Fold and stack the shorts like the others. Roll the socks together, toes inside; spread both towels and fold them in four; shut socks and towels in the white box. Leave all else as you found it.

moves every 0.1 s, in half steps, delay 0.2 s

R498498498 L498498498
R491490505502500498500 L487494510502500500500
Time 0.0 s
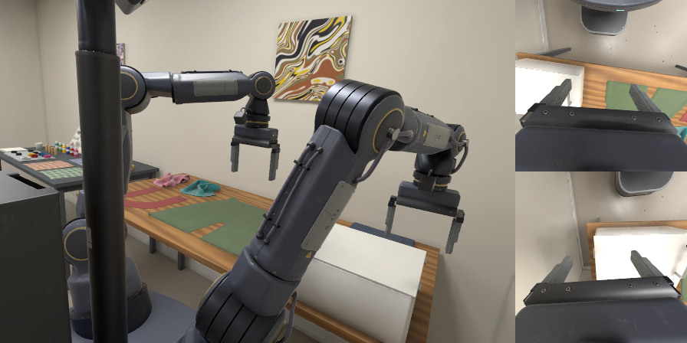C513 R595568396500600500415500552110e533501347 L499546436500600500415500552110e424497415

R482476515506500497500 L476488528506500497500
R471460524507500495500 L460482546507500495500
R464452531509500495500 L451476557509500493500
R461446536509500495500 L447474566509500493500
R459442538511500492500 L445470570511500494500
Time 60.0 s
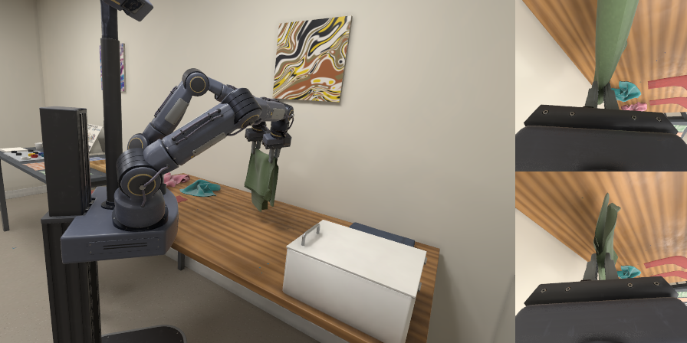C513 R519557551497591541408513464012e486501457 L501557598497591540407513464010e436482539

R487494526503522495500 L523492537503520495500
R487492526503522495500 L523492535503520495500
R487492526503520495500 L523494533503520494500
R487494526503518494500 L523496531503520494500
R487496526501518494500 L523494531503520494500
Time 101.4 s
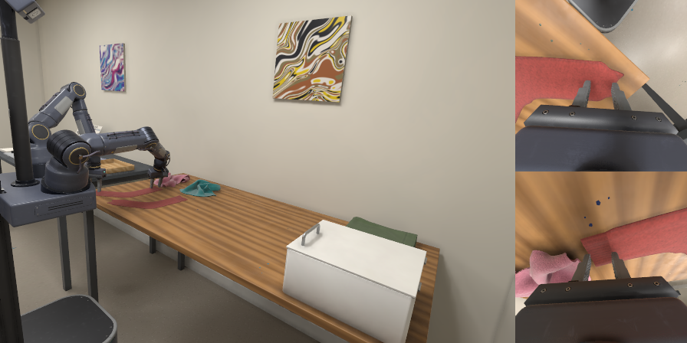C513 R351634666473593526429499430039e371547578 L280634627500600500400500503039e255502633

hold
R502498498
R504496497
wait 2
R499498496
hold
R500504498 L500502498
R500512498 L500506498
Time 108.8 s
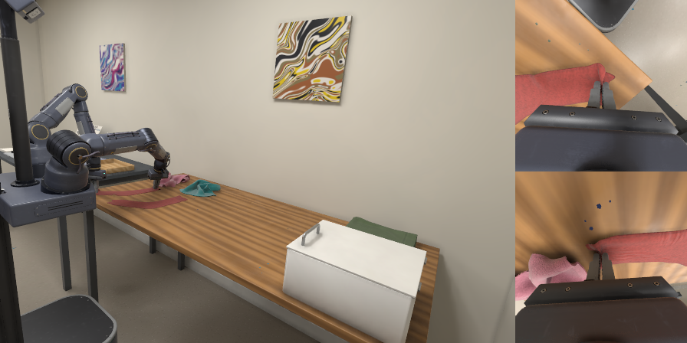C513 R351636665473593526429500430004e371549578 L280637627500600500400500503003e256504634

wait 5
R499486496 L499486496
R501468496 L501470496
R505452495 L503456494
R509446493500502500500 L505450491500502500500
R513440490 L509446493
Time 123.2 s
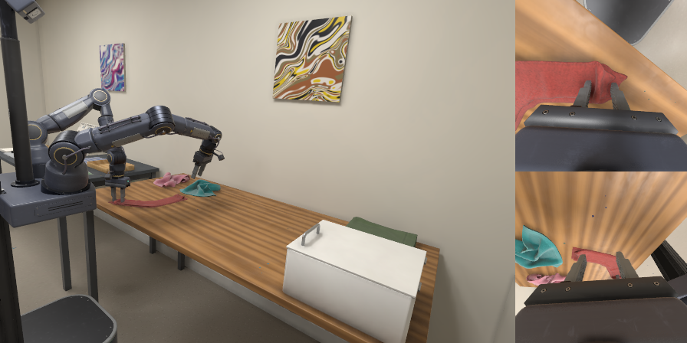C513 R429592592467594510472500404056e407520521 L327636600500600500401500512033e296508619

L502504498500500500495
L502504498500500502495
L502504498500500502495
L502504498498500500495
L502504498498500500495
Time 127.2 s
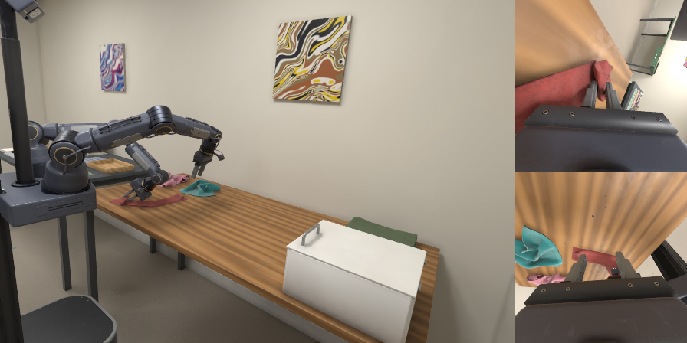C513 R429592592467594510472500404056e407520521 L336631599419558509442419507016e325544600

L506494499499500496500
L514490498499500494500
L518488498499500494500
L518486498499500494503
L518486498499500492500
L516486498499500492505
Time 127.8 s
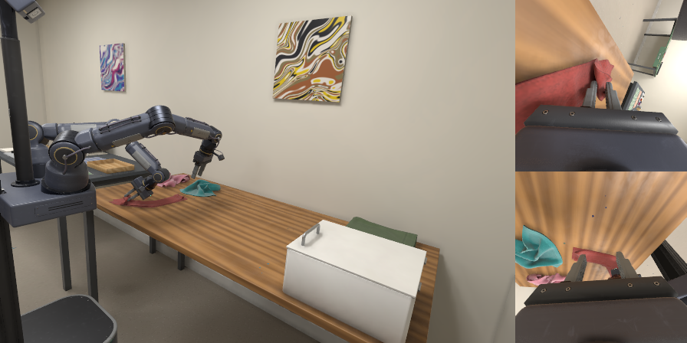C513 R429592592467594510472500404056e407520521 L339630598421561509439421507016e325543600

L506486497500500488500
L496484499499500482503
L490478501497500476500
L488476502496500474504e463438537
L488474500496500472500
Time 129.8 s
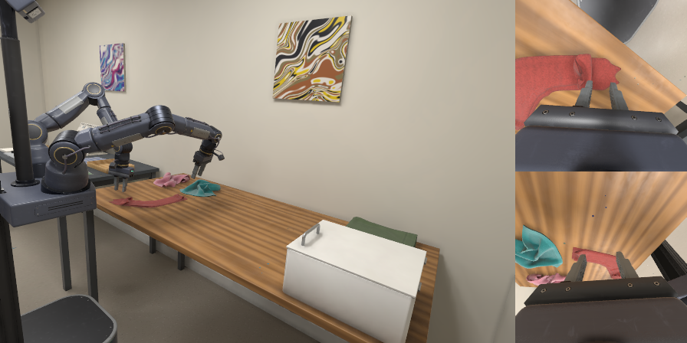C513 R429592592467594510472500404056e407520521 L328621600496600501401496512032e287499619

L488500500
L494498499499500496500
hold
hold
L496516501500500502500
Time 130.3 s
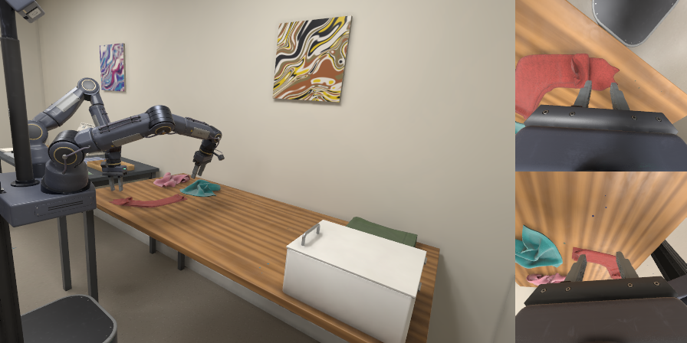C513 R429592592467594510472500404056e407520521 L325621600508600499401508512035e283496619

L494534501501500506497
L492544499501500508500
L494540499501500508500
L494540499501500508500
L492538501501500508500
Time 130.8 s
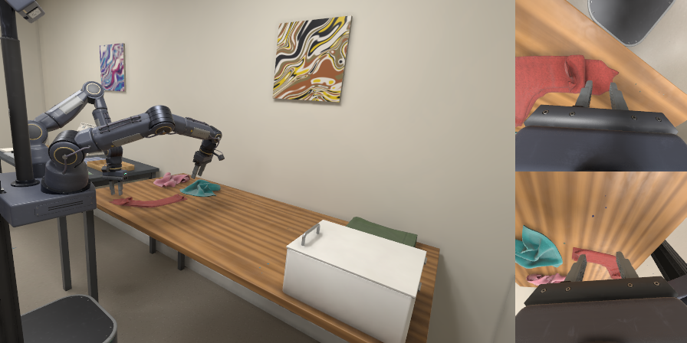C513 R429592592467594510472500404056e407520521 L324629600503600500401503512032e290502619

L494528501
L496516501
L498510498
L498508498
L498504500
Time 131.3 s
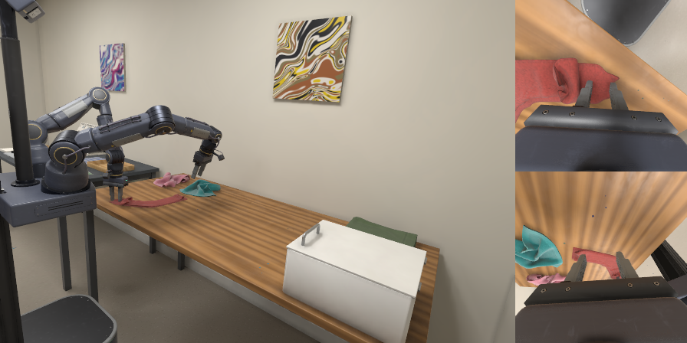C513 R429592592467594510472500404056e407520521 L323636600500600500401500512032e296507619

hold
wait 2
L500502500500500500495
hold
L502500498
L502500498
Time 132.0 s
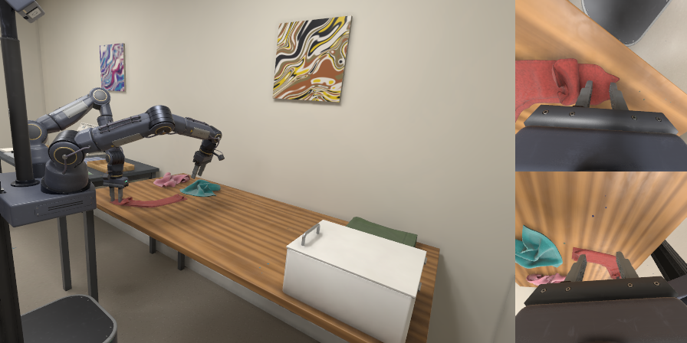C513 R429592592467594510472500404056e407520521 L324637600500600500401500512031e296507619

L502502498500500500495
L502500498500500500495
L502500498500500500495
L502502500500500500495
L502500500500500500495e497508508
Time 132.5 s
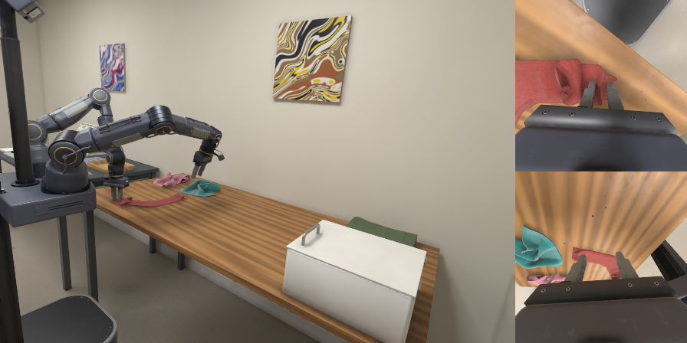C513 R429592592467594510472500404056e407520521 L325637600500600500401500512019e297507619

L502500498500500500495
L502502500500500500495
L502500500500500500497
L500500500500500500497
hold
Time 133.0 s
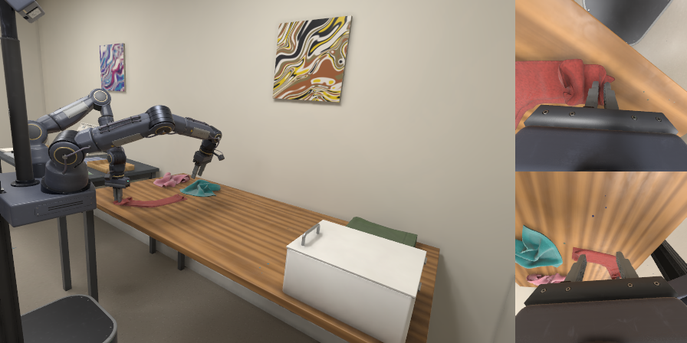C513 R429592592467594510472500404056e407520521 L326637600499600500401499512008e296508620

L496500499500500500497
hold
hold
L498502500500500500505
hold
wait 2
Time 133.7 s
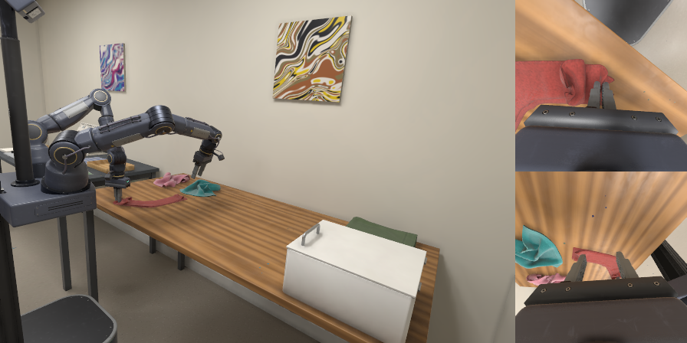C513 R429592592467594510472500404056e407520521 L326637600499600500401499512004e296508620

hold
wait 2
L502490500501500510500
L508480499503500522500
L512472498504500530500
L512472496504500530500
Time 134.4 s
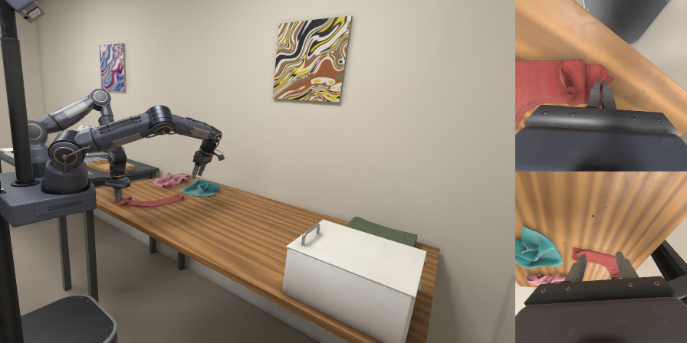C513 R429592592467594510472500404056e407520521 L327635600495600501401495512004e297509620

L514478496502500530500
L516486496502500532500
L516490498504500532500
L516490498504500532500
L516488498504500532500
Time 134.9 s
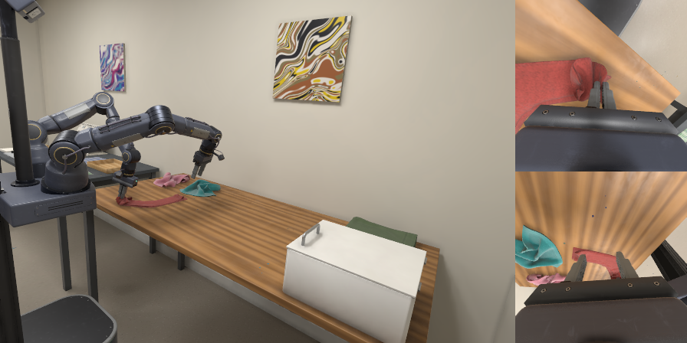C513 R429592592467594510472500404056e407520521 L331630599468595504406467511004e305515616

L516490498502500532500
L516496498504500530500
L518504498504500530500
L518508498504500528500
L518508498504500528500
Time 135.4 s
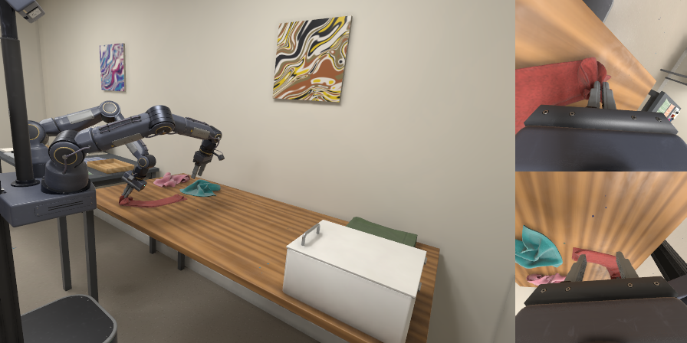C513 R429592592467594510472500404056e407520521 L336628599443582507419442510004e317526608

L518508498504500528500
L516506498504500526510
L508504499502500518500
hold
hold
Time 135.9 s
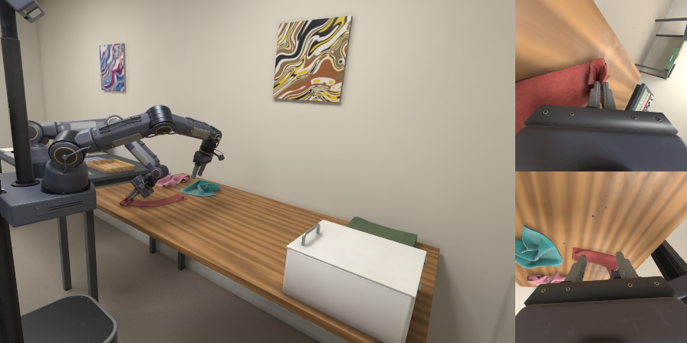C513 R429592592467594510472500404056e407520521 L341630598425565509435424507004e326542599

hold
hold
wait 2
L500498500
L504494499500500498500
L510488497499500496500e499502504
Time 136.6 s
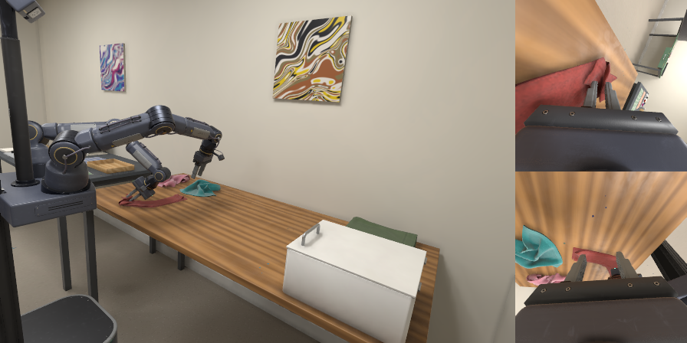C513 R429592592467594510472500404056e407520521 L341631598423564509437423507014e326543599

L514486496e500502500
L516486498499500496503
L516486498
L514486498499500496500
L508490499
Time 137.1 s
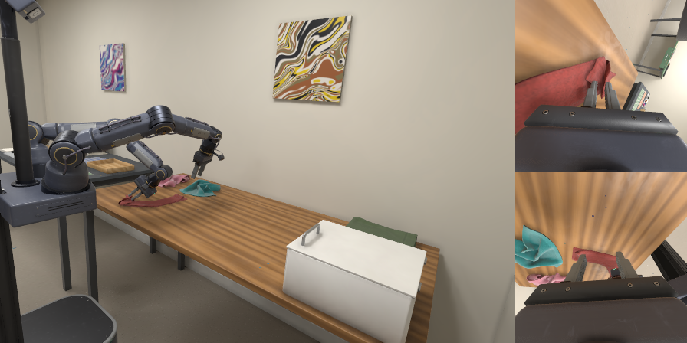C513 R429592592467594510472500404056e407520521 L345628597425566509435425508014e326542599

hold
hold
hold
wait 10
L494488501499500492500
L492476501498500482504
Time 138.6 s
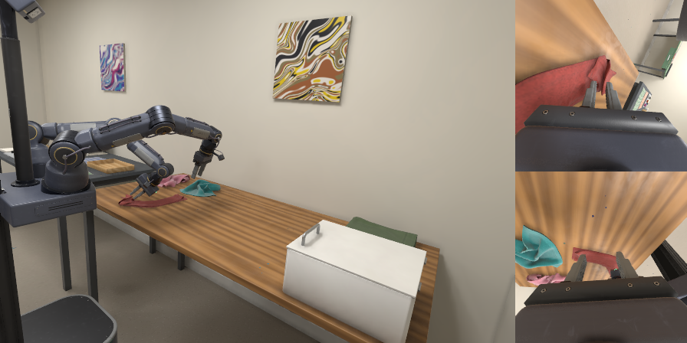C513 R429592592467594510472500404056e407520521 L346627597426567508434425508017e326542598

L490464501498500474500
L490458499498500472508
L490454499496500470500
L488452500496500468503
L486452502495500466500
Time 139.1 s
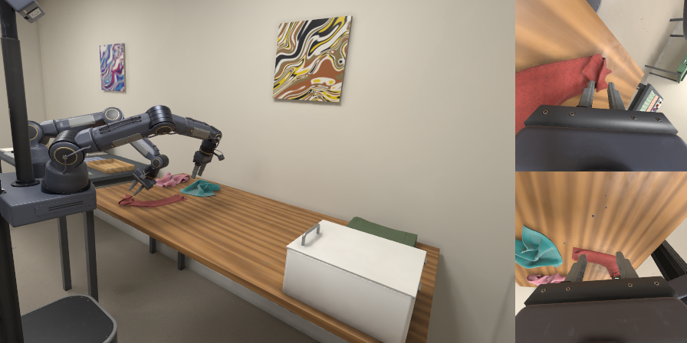C513 R429592592467594510472500404056e407520521 L345619597439579507421439509025e317523605

L488454500496500468500e437434529
L492460501496500474500
L492466501497500478504
L485476510498506486500
R494500499 L478486517499514492500
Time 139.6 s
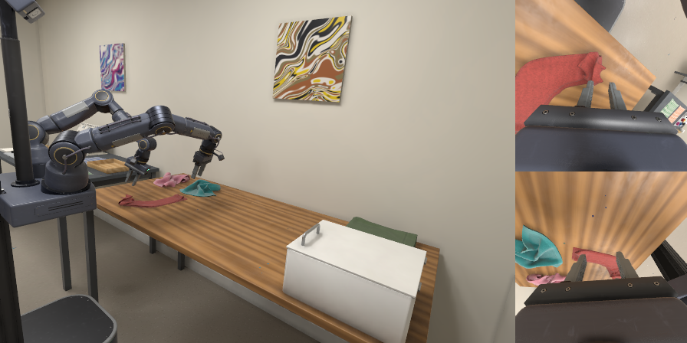C513 R429592592467594510472500404056e407520521 L343608598462593504408462511032e302506612

R482504501500506498500 L471490524499518492500
R470506502497512496500 L468488529499522492505
R460506502497516496500 L464486531499524492500
R454510502497520494500 L460486534499526492503
R450512503497522494500 L459486538499528490500
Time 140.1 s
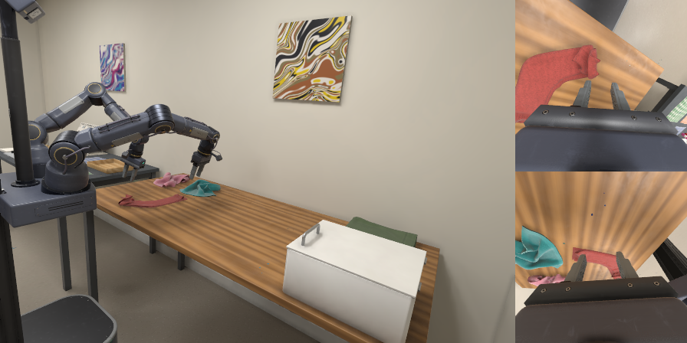C513 R425593592469594510466499406056e406517519 L337604603471596508408470525037e292499615

R446512505497522494500 L457484538500530488503e436478521
R442514506497524492500 L455482541500532488500e430478520
R438514505495528493500 L453482543498534488503
R434516505495528493500e482472504 L451482543498534488500
R434516503497528492503e481474509 L451482543498534488504
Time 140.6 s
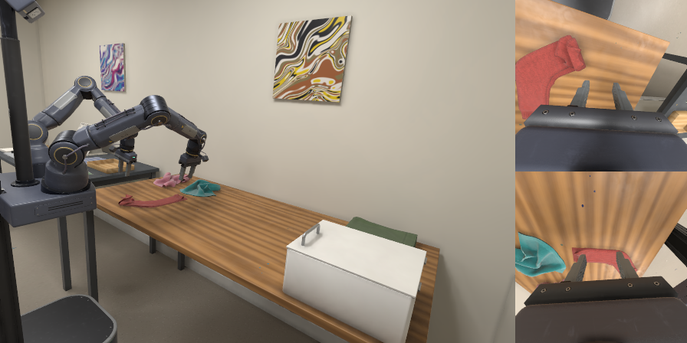C513 R412597594477596513448499415056e402509517 L326601614484598513415479549046e275493619

R430516504497530492500 L451482543498534488500
R430518504495532493500 L451482543498534488503
R430518506495532493500 L451480541498534488500
R428518504495532491500 L451480541500534488504
R426518504495532491500 L453480541500534488500
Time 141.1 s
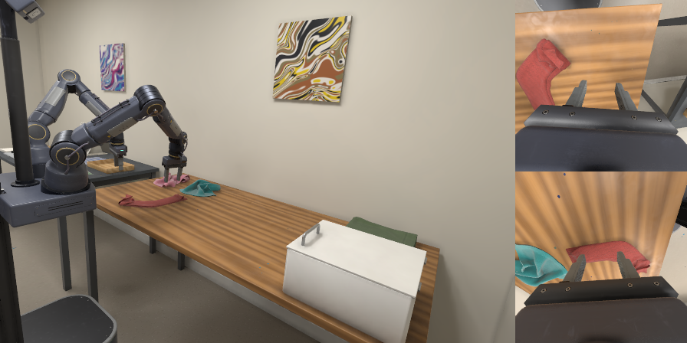C513 R394602595487598514427500432059e395501522 L314596625499599514433489573053e253487619

R428518504495532493500 L455482539499534490500
R428518504495532493500 L457484538499534490500
R426518502497532490500 L457484538499532490505
R428518502497532490500 L458484534499530490500
R432518501495532493503 L462484532501528490500
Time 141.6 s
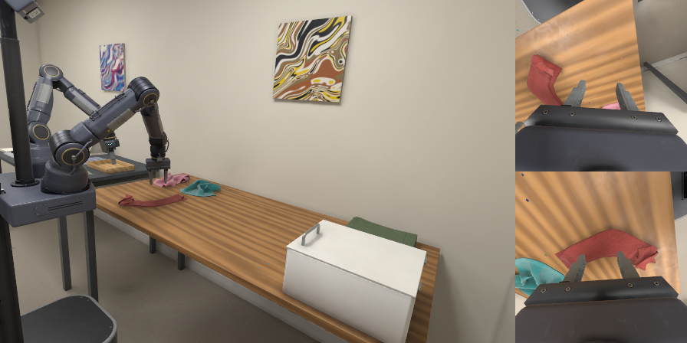C513 R376607597498599512411504455059e383494536 L303592636513599511457495590061e235484613

R432518503495532493500 L466484529501526490500
R432518501495530493500 L467486527499524492504
R436516501497528492500e445502552 L471488522499522494500
R439516500497528492500 L476490517499518494500
R443514500497526494500 L487492508499510496500
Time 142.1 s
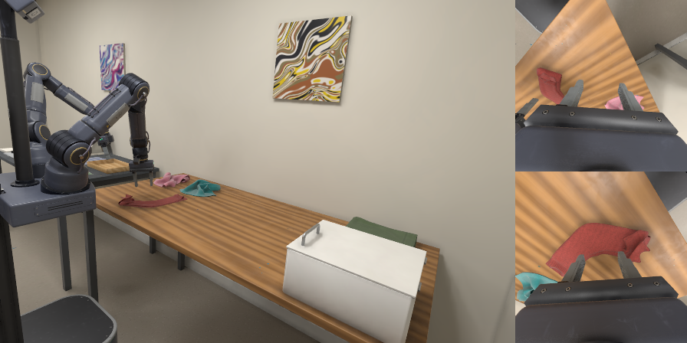C513 R358612598508599507402510481062e368492551 L294588644523597506479499598066e224485610

R445514500497526494500
R452512501497524494500
R454512500497520494500
R460510500497518496500
R465508499497516496500
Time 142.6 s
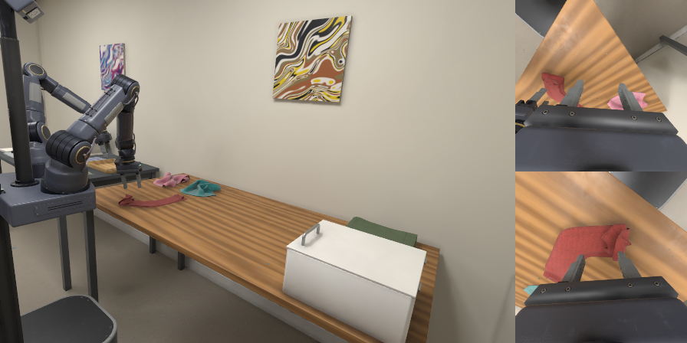C513 R344616599515599501401515503062e354493560 L291587646526597504485500599066e222485609

R478504499
hold
hold
hold
hold
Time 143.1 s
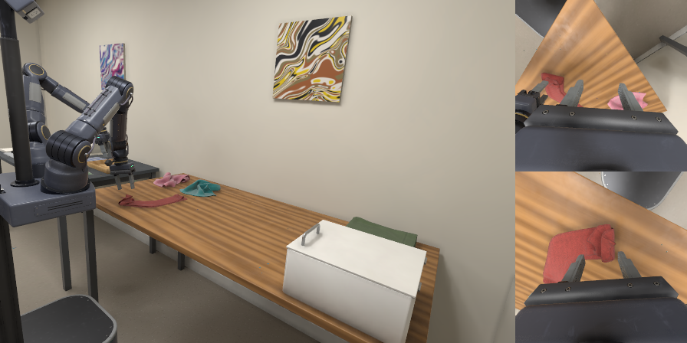C513 R338618599517598498402517511062e350494563 L291587646525597504485500599066e222485609

hold
R503500495 L501498496
hold
hold
R500498498
hold
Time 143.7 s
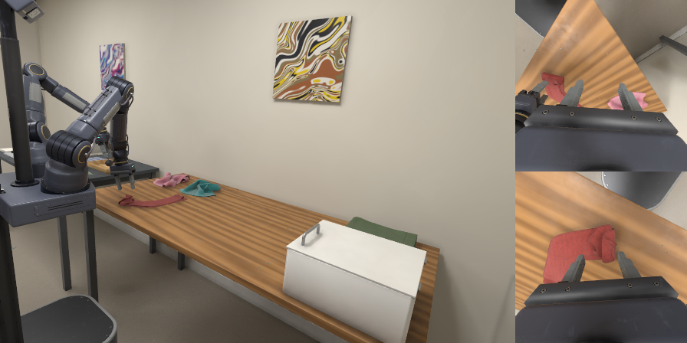C513 R338618599517598498402517511062e350494563 L291587646525597504485500599066e222485609

R498500498500500498500
R494508499499500490500
R488520500498500482500
R484526502499500478500
R484524502499500478500
R484524502499500476500
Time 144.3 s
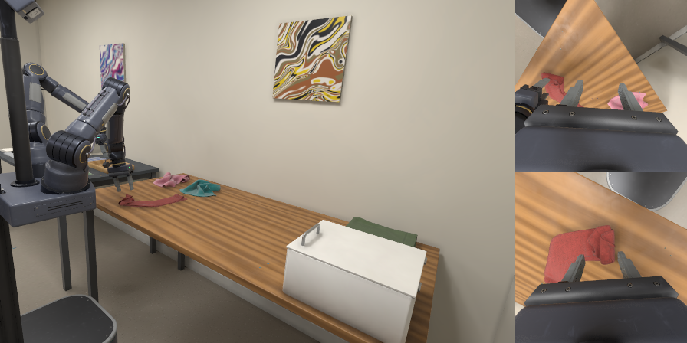C513 R336622599527596497404528511062e340497568 L291587646525597504485500599066e222485609

R484524502499500478497
R492522499498500486500
R500520498499500494496
R504520497
R504520497
